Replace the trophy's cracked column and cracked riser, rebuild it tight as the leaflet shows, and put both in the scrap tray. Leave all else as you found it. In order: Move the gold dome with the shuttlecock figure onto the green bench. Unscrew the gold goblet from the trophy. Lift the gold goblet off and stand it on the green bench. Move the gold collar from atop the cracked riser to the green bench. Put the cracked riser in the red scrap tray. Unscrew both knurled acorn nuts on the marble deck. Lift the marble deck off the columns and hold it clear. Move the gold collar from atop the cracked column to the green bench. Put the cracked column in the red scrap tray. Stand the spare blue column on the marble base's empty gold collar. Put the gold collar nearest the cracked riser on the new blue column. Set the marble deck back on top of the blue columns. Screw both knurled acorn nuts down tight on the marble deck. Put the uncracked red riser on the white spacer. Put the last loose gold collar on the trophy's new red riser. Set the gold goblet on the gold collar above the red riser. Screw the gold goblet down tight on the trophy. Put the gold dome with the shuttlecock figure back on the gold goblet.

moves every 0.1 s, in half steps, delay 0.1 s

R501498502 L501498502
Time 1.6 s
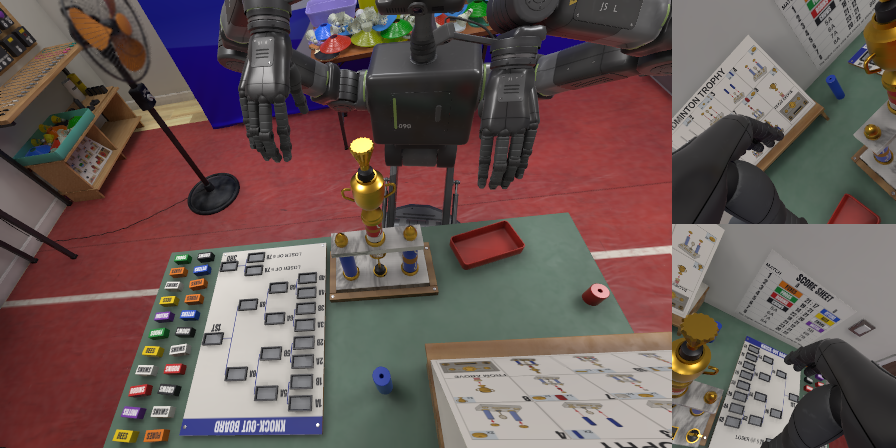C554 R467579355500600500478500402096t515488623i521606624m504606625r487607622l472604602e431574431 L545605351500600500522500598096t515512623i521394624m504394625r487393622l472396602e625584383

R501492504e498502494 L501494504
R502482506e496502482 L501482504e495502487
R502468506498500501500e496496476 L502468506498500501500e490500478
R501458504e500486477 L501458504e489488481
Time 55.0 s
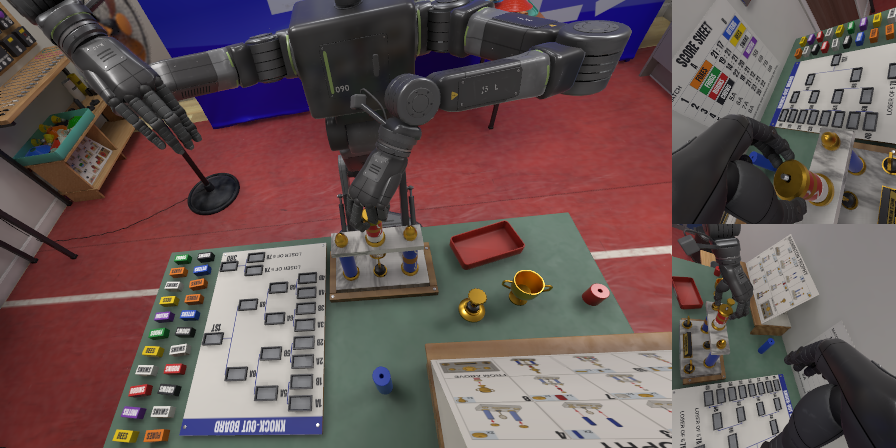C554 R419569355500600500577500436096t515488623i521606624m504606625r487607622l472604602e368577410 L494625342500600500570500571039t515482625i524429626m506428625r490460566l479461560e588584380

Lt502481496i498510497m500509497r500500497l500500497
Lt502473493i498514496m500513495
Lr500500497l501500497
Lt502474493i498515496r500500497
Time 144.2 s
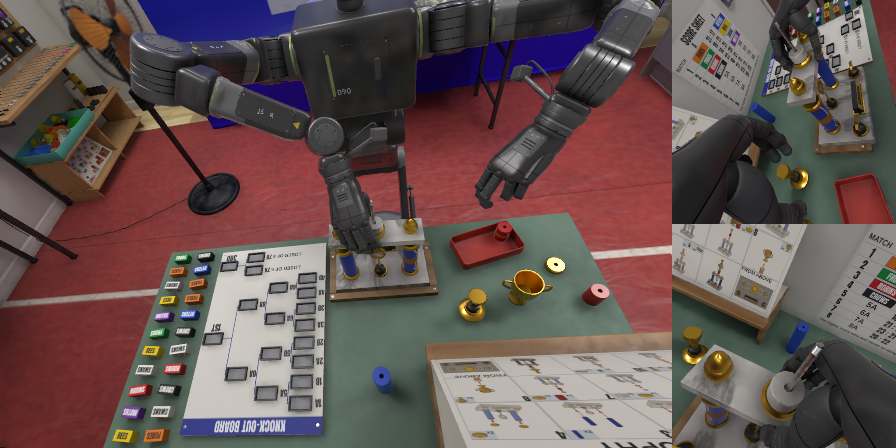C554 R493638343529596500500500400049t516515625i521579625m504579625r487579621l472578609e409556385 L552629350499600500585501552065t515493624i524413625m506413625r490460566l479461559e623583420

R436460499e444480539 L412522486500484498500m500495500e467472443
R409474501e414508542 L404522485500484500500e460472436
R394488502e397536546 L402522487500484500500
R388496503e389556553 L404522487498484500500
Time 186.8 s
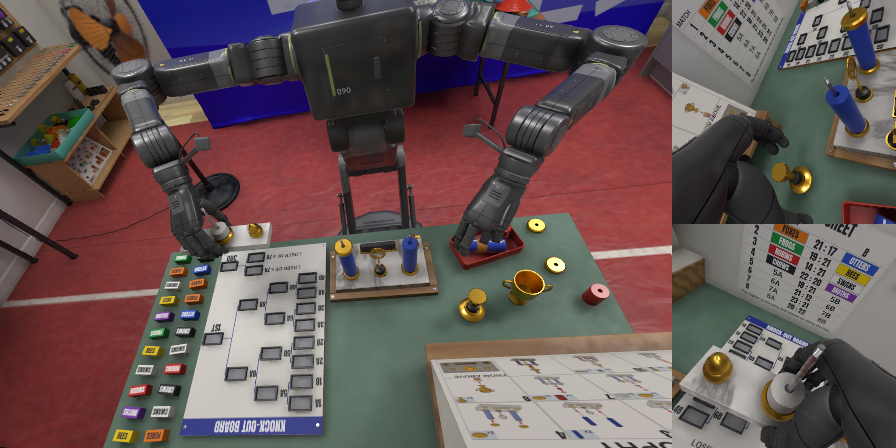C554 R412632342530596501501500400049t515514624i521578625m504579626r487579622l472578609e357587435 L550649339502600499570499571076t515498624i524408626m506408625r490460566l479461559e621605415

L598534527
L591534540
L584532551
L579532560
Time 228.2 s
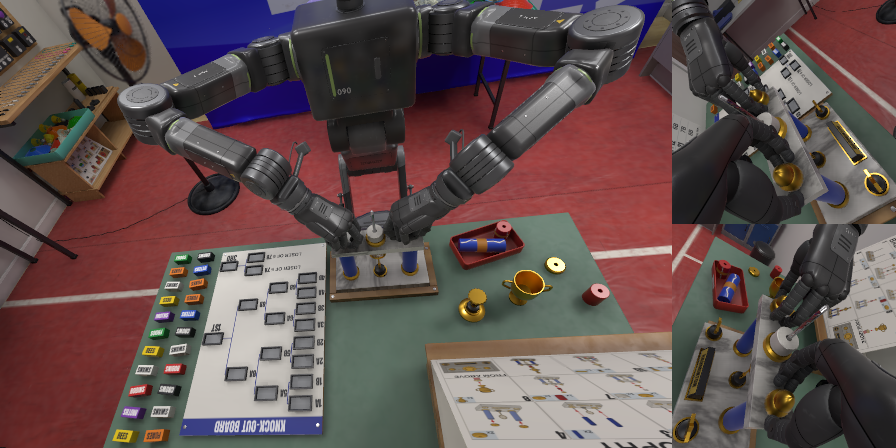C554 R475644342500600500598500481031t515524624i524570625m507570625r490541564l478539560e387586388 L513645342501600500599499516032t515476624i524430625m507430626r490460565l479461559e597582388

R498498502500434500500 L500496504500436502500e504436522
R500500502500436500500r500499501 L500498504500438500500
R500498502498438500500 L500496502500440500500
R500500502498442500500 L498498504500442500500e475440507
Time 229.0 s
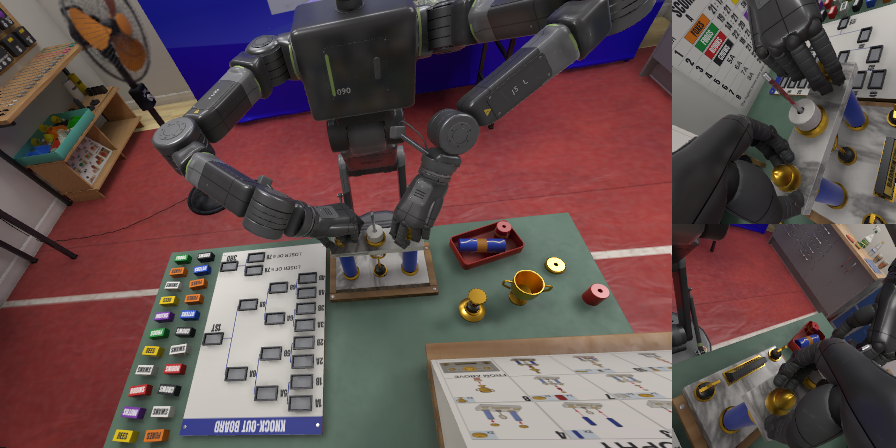C554 R475645343500600500579500561031t515524624i524570625m507570625r490540566l478539560e403597378 L512645343500600500555500584032t515476624i524430625m507430626r490460566l479461560e595568390

R502498502498404500500 L502498500500402500500
R500496502500398500500e593486472 L500498500500398500500m499500499
R498498502500396502500e594480477 L498498502500396500500
R498496502498398502500e585462487 L498496504500396498500
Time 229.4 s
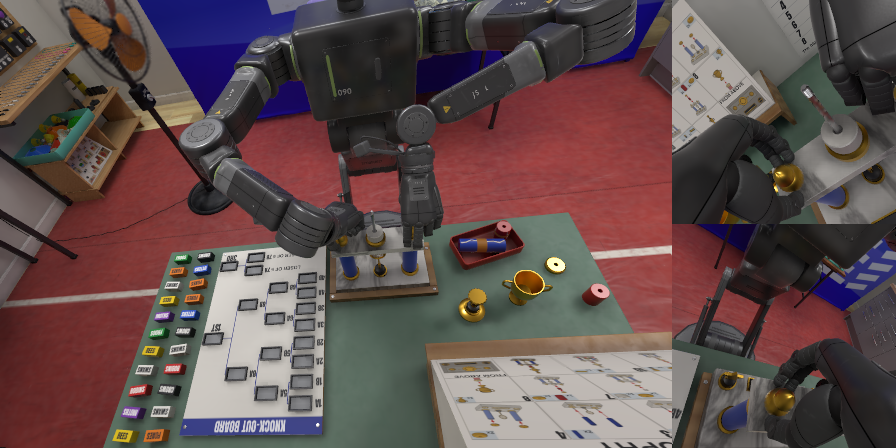C554 R475645343501600501509499600031t515524624i524570625m507570625r490540566l478539560e421595372 L513645342499600500475500597032t515476624i524430625m506430625r490460566l479461560e583571383

R500496502498420502500e566456493 L496496504500418498500
R498498500498460502500 L498498504500458498500
L500500504
hold
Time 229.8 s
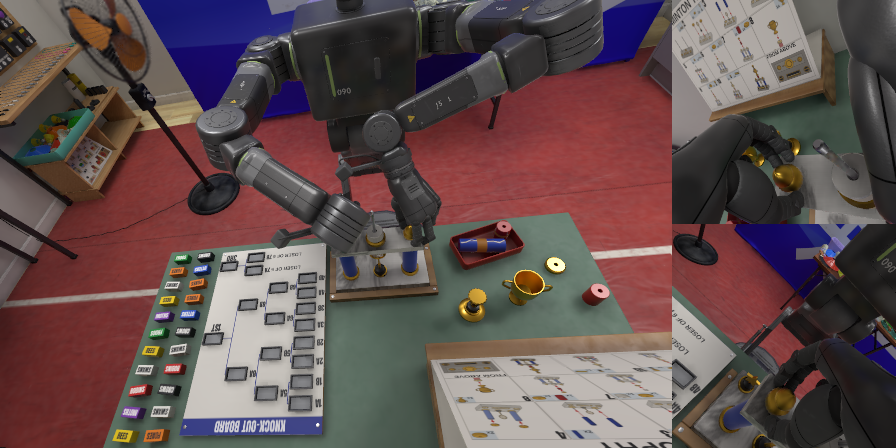C554 R475645342500600500482500598031t515524624i524570625m507570625r490540566l479539560e429589371 L513644342500600499449500586032t515476624i524430625m506430625r490460566l479461560e574570379

hold
R500498502500504500500t500505500i500495500m500495500 L498498502500504500500t500495500i500504500m500504500
R500498502500508500500 L498498502500510500500
R500498504500516500500t500505500i500495500m500495500 L500498502500518500500t500495500i500504500m500504500
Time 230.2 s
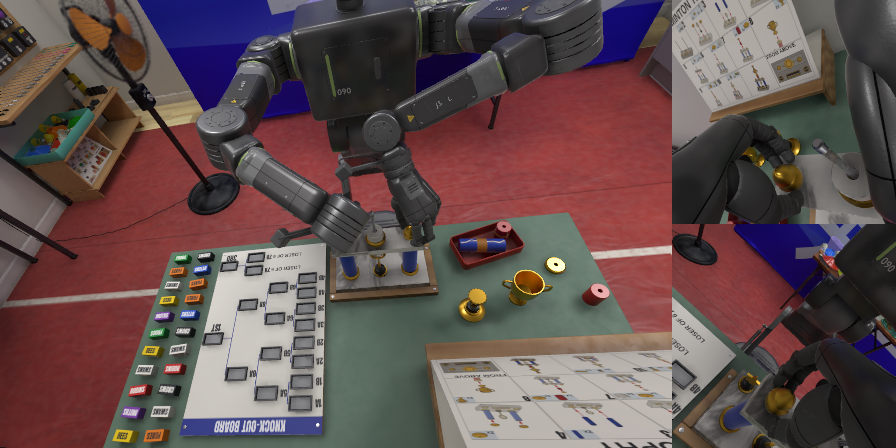C554 R475644342500600500486500599024t515527625i524566626m507566625r490540566l478539560e429589371 L513644342500600500454500589025t515473625i524433625m506433625r490460566l479461560e574570379

R498498504500528500500t501500500i500499500 L502498502500526500500t500501500i500504500m500504500
R498498502500544500500t501507498i499497499m500497499l500500499 L500498502500542500500i500504501m500504501
R498498502500560500500t502515496i499494498m499495498r500500497l501500497e458498507 L500500502500560500500i500505500m501499500
R500498502500580500500t502516496i499494498m499494497 L498500502500580500500t500494499i499501500m500500499
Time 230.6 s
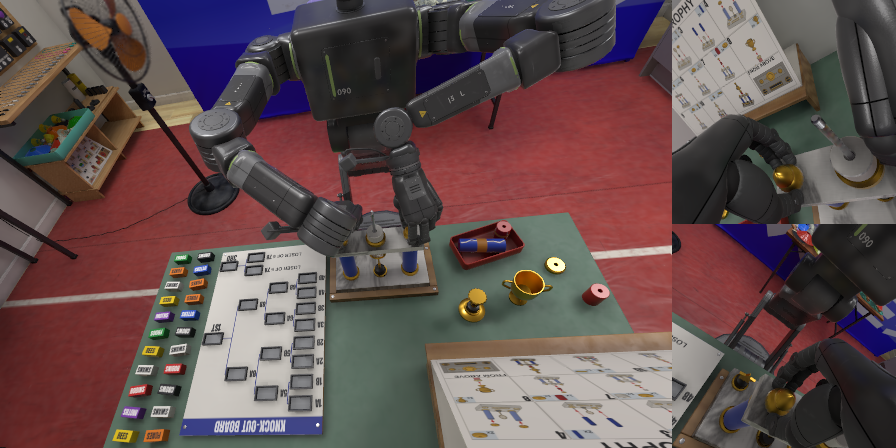C554 R475645342500600500523500597022t514528624i524565625m506565625r490540564l479539558e423590371 L513645342500600500488500599025t516475625i524436626m506435625r490460566l479461560e582571382

R498498502500594500500t502516495i499493498m499493497r500500497l501501497 L498498504500594500500t500486497i499503498m500504498r500500498l500499498e575510538
R498498504500594498500t503517495i499492498m500493497r500500497l501500498 L500498504500594500500t501479494i498507497m500508497r500500497l501500497
R498496504500588498500t502515496i499493498m500494498r500500497l500500498e417494529 L500498502500590500500i499509497r500500497l501500497e552500534
R500496502500580498500t503517495i499492498m500493497r500500497l500500498 L500498502500580502500i499510497m500508497r500500497l501499497e533494527
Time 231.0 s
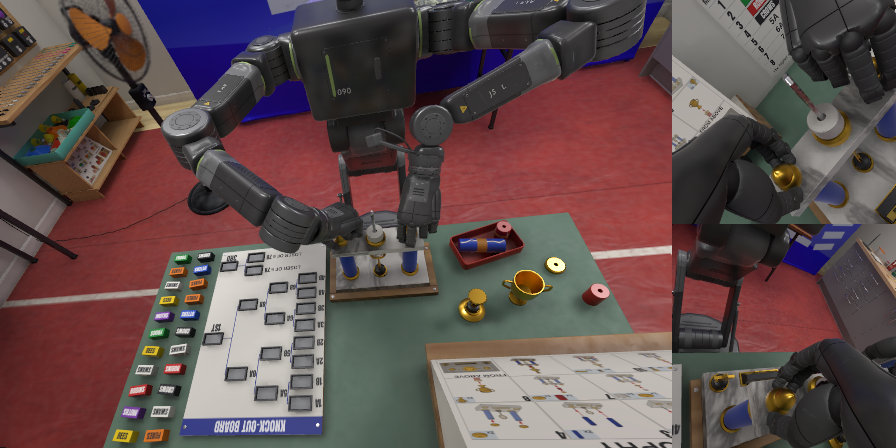C554 R475645342500600500573500568021t514528624i524565625m506564625r490540561l479539555e406589376 L513645342501600500546499589021t516472624i524435625m506436625r490460563l479461557e595572389

R500496502500572498500t503518495r500500497l500500498 L500496502500570502500r500500497l501500498
R500496504500566498500t503515496i499493498m500494498l500501498 L500496502498566502500t500485496i499509498m499507498r500500497l500500498
R500496504498562500500t502512497i499494499m500496499r500501498l500501498e455478529 L500496500498564502500t499488497i499507498m500506498r500500497l500500498
R500496502500564500500t502513496m500495498 L500496500498566500500l500500498e513562492
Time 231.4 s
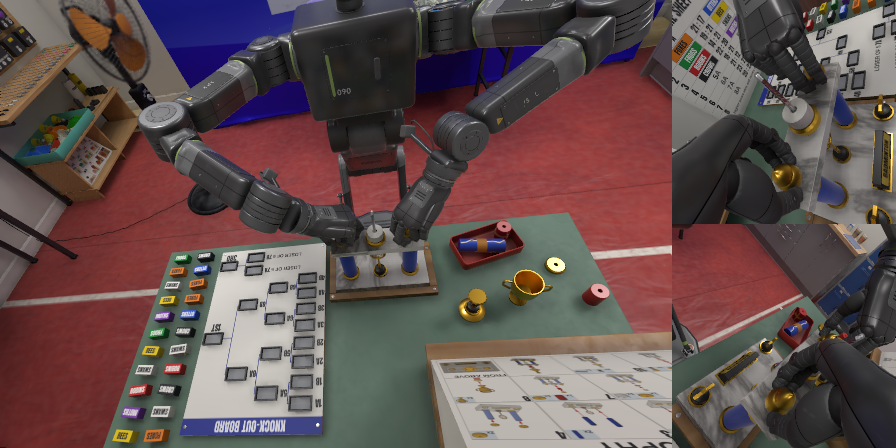C554 R475645342500600500597500524021t514528624i524565625m506565625r491540558l479540553e394586383 L513645342500600500583500556022t516472624i524435625m506436625r490460559l479460554e599575391

R500496502500568500500l500501499 L500496502500568500500t499486496m500505498r500499497l500499498e508588485
R500498502500568500500t502513497i499494498r499501499l500501499 L500496502500570500500t500484496i498508498m499506498e496592480
R500496502500566500500 L500496502500568500500l500499499
R500496504500564498500r500501499e504430518 L500496502500564500500t500482494i498509497m500507497r499499499l500499499
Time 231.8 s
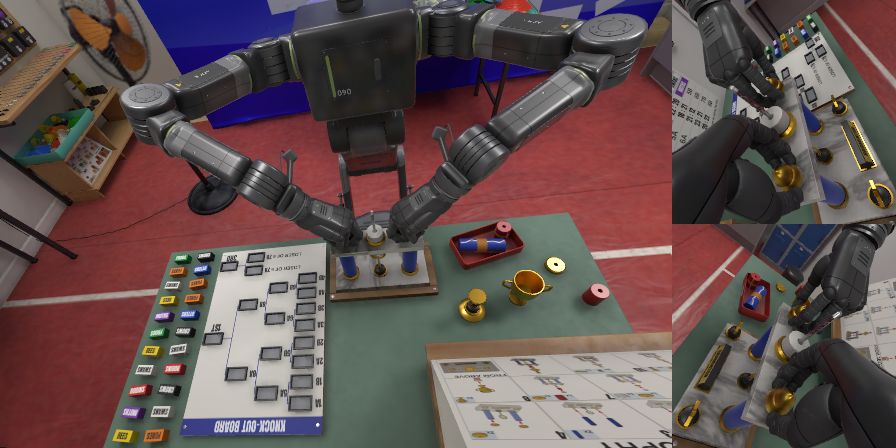C554 R475645342500600501597501475021t514528624i524565625m506564625r490541557l478542551e389578388 L513645342500600500600500510021t516472624i524435626m506436625r490459557l479459552e599591388

R500496502498564498500r500502499 L500498502500564500500i499510497m500508497e463528474
R500496502500558500500t503514496 L500498502498560500500r500498499l500499499
R500496504500554500500t503513496e535436508 L500498502498554500500
R500498504500552500500e522472502 L500496502500552500500t499482495
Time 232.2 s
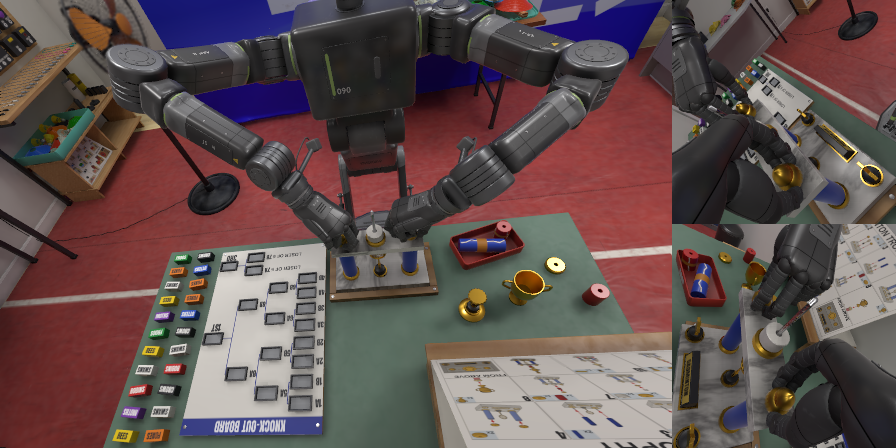C554 R475645343500600500574500433021t514529624i524565625m506565625r490543556l478542551e394561391 L513645342499600500593500462021t516471624i524435626m506436625r490457556l478458551e592596383

R502498504500552500500t502514496i499493498e503510494 L500496502500552498500
R502498504502566500500t503516496i499492498m500493498e496544480 L500498502500564498500
R500498502500584500500t503518495i499491497m500492497e513542470 L500498502500582498500t499484495m500507497
R500498500500596500500t504517495 L500498502500594498500t499483495i498510497m500508497e409486464
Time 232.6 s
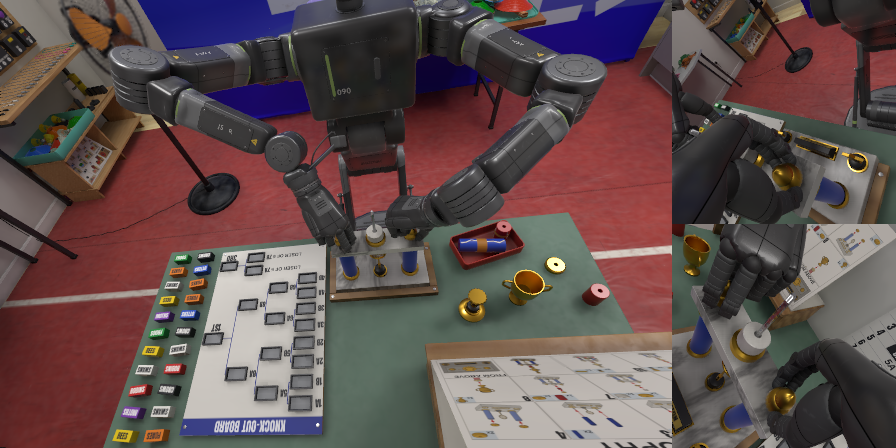C554 R475645343501600500532500405021t514529624i524565625m507565625r490543556l478542551e395566388 L513645342500600500561500421021t516472624i524435626m506436625r490457556l478458551e580597377

R502498502500604502500 L500498502498602498500
R502496502500606502500e590488460 L500498502498604500500e407478476
R502496500500606502500 L500498502500604498500e412458484
R502496502500580502500 L500498502500578498500e437460491
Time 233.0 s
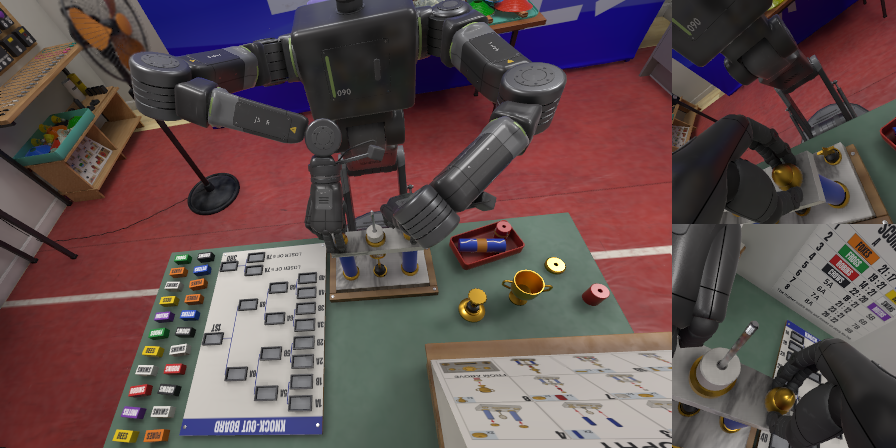C554 R475645342501600500466500406021t514528624i524564625m507564625r490543556l478542551e412564380 L513645342499600500500500400021t516472624i524435625m506436625r490457556l478458551e562591372

R500496502500538502500 L500496502500536498500
L500496502500510498500
hold
R500496502500502500500
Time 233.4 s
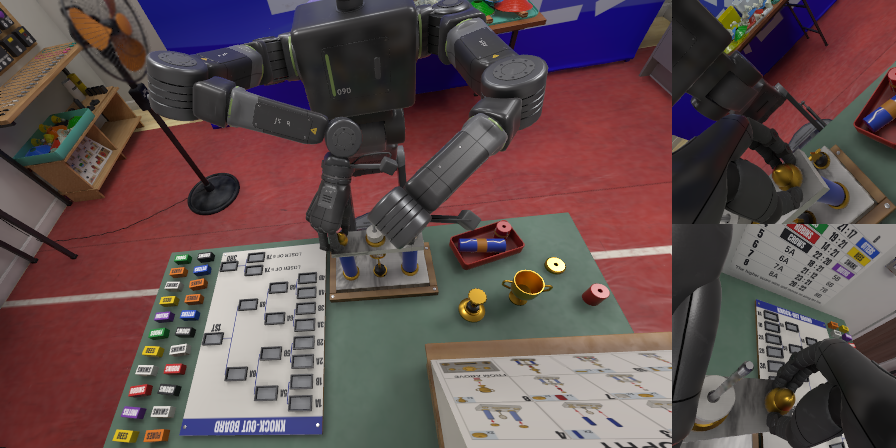C554 R475645343500600500451500413021t514528624i524564625m507564625r490543556l478542551e416564379 L513645342500600501483500401021t516472624i524435625m506436625r490457556l478458551e558589371

R500496502500500500500t502509498i499497499m500497499 L500498502498498500500t499492498i499505499m500504499
R500496502500494500500t499500500i500501500m500501500 L500498502498494500500t500501500i500499500m500500501
R500496502500486500500t500499500 L500498502500486500500m500499500
R500498502500478500500t500498500i500501500m500501500 L500498502500478500500t500501500i500499500m500498500
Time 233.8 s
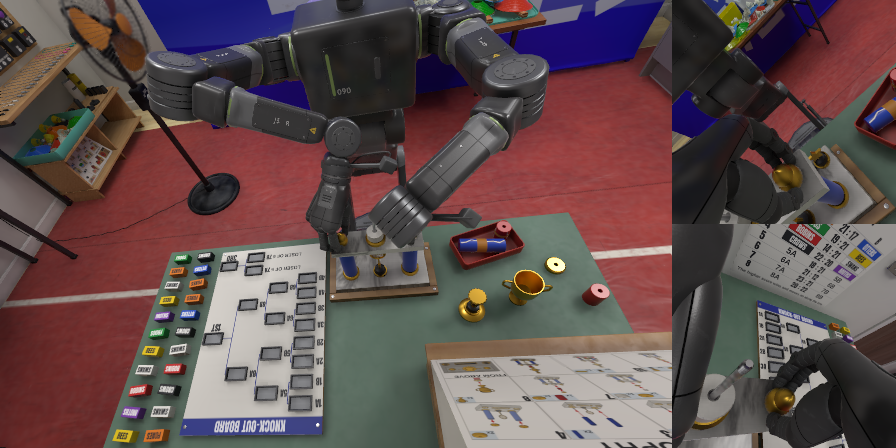C554 R475644343500600500455500411024t514527624i524566625m507566625r490543556l478542551e415565379 L513645342500600500488500401024t516474625i524434626m506435626r490457556l478458551e559589371

R500498502500464500500t500498500i500502500m500502500 L500498502500462500500t500502500i500498500m500498499e523502504
R500498504500448500500t500498500i500503500m500503500 L500498502500446500500t500503500i500497500m500497500
R498498504500428500500i500501500e436506525 L502498502500428500500t500503500i500497500m500498500e555500510
R498498504500410500500i500501500m500502500r500500503l500499501 L502498504500410500500
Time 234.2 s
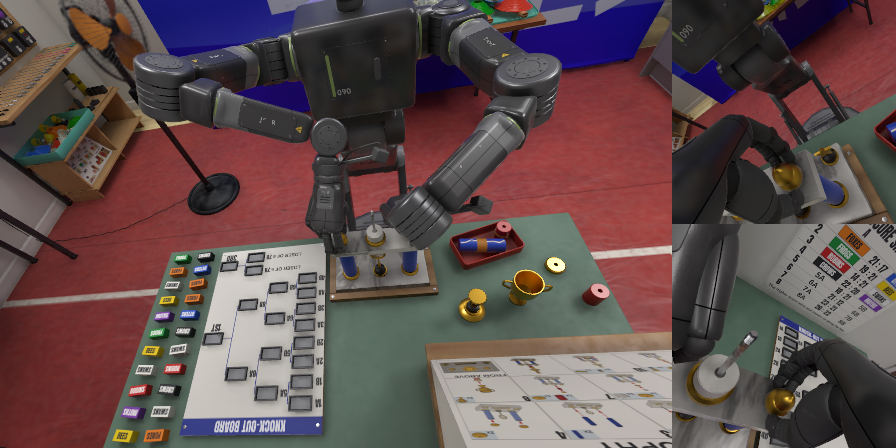C554 R475644342500600500500500400029t514524624i524568625m507568625r490543556l478542551e406565383 L513645342501600500534500406031t516476625i524431626m506432625r490457556l478458551e567590373

R500498502500404500500t501499500r500499504l501498505e423514535 L502498504500404500500m500499500r500501502l500501501e585498525
R500500502500410500500i500501500r500498507l500499504e441508531 L500498504500410502500r500500503l500500503
R500498502500416498500l500499503e463494526 L500498502498416502500r500501504l500501503
R500498502500426498500r500501503l500500502 L502498502498426502500t500499500l501503504
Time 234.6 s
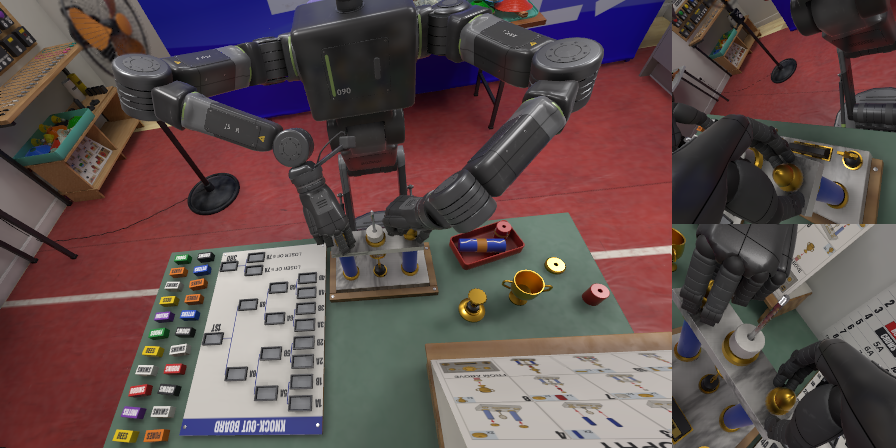C554 R475645343499600500555501416030t515524624i524569625m507569625r490541563l478540555e393566389 L513645342501600500580499440032t516477625i524430626m506431625r490457559l478459553e584588379

R500496500500434498500r500500502 L502498502500434502500r500503504l501502504
R500498500500440498500r500500502l500500502e476542501 L500498502500440502500r500502504l500500502e545484527
R500498500500438498500r500499502e471578493 L500498502500438500500t499500500r500502503l500500502
R498500502500434500500l500500502 L498498502498434500500r500500502l500500502
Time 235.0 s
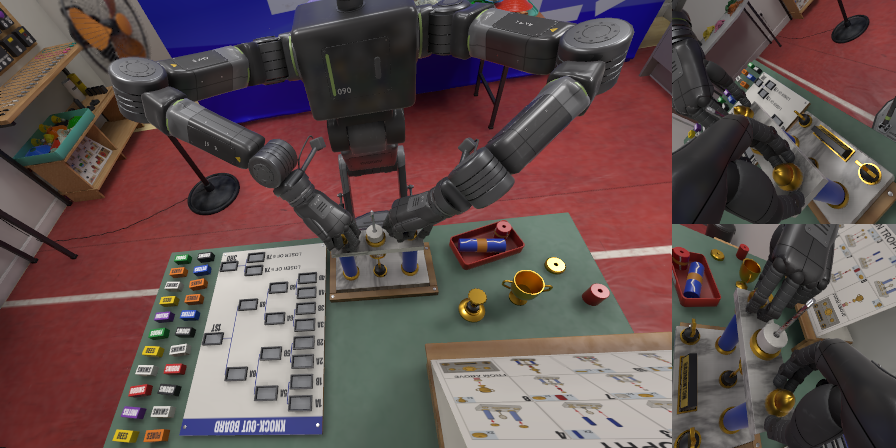C554 R475645342500600501590500455030t515524624i524569625m507569625r490541565l478540558e388574390 L513645342501600500599499490031t515476625i524430626m506431625r491461564l478461557e594585385

R496498502498432500500l501500501 L498498504498434500500r500500502l501501502
R500496502498432500500l501500501 L500498504500434502500l501500502e521454526
R500498502500434500500 L502498502500436502500r500500502
R502500502500436500500l500499501 L500498502500438500500e490424517
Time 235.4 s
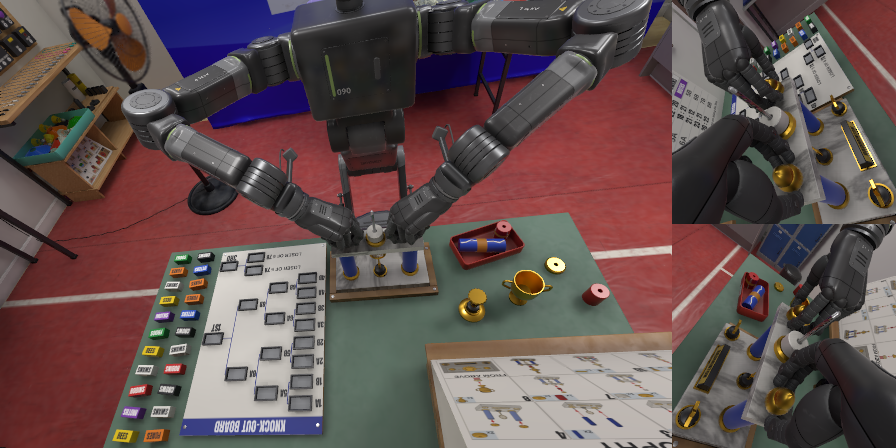C554 R475644342500600500600500497030t515524624i524569625m507569625r490541566l479540559e389586386 L513645342500600500595500531031t515476625i524430626m506431625r491460566l479461559e598575390

R500500502500438500500 L498498504500440500500
R498498502500444500500 L498496504500444500500e457412511
R498498502500450500500 L498498504500448500500e462438506
R500498502498452500500 L498498504502450500500e484482498
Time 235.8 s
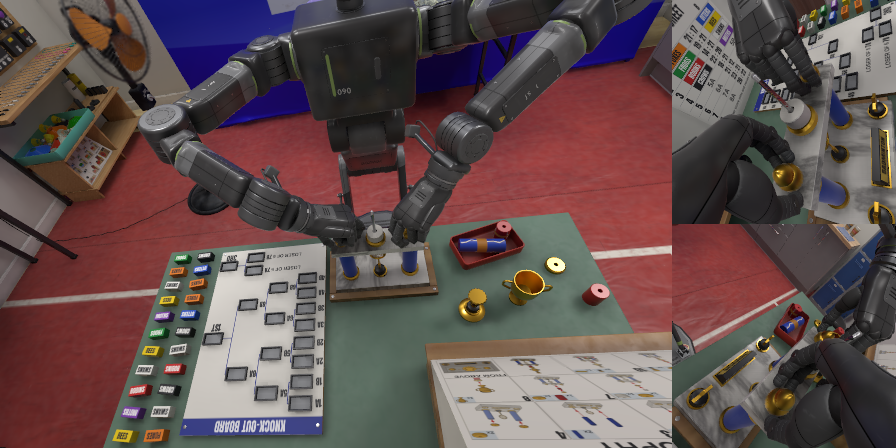C554 R475644343500600500593500538030t515524624i524569625m507569625r490541566l478539560e397591381 L513645342500600500574500567031t515476625i524430626m506431625r491460566l479461560e591559392

R502498502498446500500 L500500504502446500500e503524490
R502500502500430502500 L502500500500430500500e506548479
R502500502500414502500 L502498498498412500500
R502496502500404500500 L502498498498400500500
